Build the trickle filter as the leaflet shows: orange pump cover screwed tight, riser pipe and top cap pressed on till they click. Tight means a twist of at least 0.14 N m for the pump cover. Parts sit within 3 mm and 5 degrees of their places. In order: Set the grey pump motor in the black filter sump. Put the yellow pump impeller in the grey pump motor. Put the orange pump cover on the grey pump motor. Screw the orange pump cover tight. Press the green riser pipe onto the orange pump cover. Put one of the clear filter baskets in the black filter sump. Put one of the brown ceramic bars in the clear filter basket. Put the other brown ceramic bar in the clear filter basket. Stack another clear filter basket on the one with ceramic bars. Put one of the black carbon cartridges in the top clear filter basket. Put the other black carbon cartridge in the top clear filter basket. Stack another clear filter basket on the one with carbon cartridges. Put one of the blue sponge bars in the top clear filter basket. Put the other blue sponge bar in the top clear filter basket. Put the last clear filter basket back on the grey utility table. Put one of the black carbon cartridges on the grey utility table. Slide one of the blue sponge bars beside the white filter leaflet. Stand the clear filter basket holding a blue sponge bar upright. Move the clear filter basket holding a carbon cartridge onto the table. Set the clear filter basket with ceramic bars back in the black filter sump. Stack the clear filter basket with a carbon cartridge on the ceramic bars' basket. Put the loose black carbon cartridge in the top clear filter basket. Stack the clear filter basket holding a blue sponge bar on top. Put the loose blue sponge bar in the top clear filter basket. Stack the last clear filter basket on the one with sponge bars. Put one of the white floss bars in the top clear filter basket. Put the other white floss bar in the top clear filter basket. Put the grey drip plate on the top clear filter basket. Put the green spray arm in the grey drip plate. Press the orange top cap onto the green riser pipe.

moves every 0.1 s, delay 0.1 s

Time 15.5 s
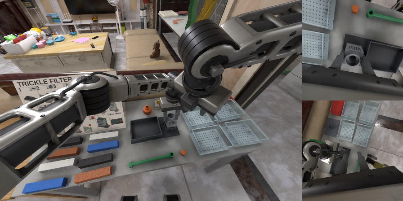C548 R538566302531592525564500423030e592504295 L527618326503599485402500482048e464547299

R500500476 L500495500513500502500
R500500484 L500499501512500502500
R501500492500500500500 L500505501508500501500
L500509500
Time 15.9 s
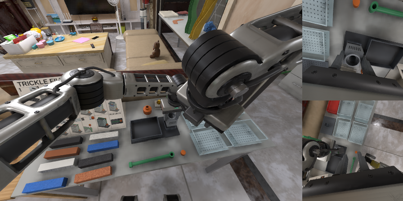C548 R538566292531592525564500423030e590503296 L527616326500600504402500482048e461544301

L499507499501500501500
L500502500
L500500500500500500500
L500499500
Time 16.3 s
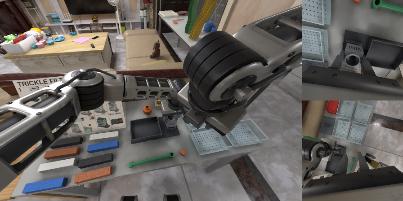C548 R538566292530592525564500423030e590503295 L527619326499600507402500482048e461545301

hold
hold
hold
L500504503500499500500
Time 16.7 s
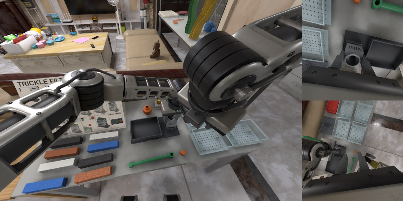C548 R538566292530592525564500423030e590503295 L527619326499600507402500482048e461545301

L499508505
L499510503
L500509501
L500508500501500500500
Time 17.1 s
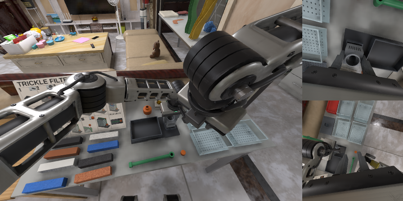C548 R538566292530592525564500423030e590503295 L526622328499600507402500481048e462547300

L499511500
L499513500
L499516500
hold
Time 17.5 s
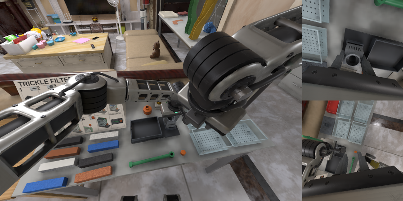C548 R538566292531592525564500423030e590503296 L527623328499600508402500481048e463547300

hold
hold
L499505503
L499501503
L499494503
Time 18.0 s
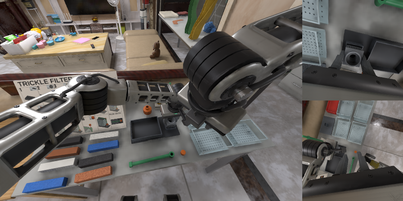C548 R538566292530592525564500423030e590503296 L527624328499600508402500481048e463548300

L499488502
L500486500
L500489499
L500494500
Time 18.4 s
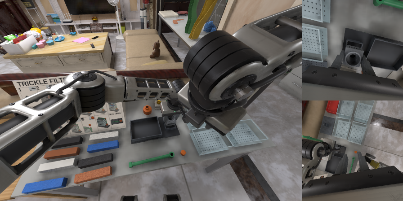C548 R538566292530592525564500423030e590503295 L526620328499600507402500481048e462546300

hold
L500499500
hold
hold
hold
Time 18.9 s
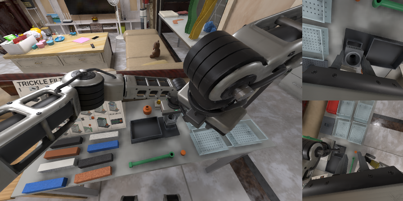C548 R538566292530592525564500423030e590503295 L526619328499600507402500481048e461545301

hold
L500499500498500500500
L500497500495500499500
L500495500491500498500
L500493499488500498500
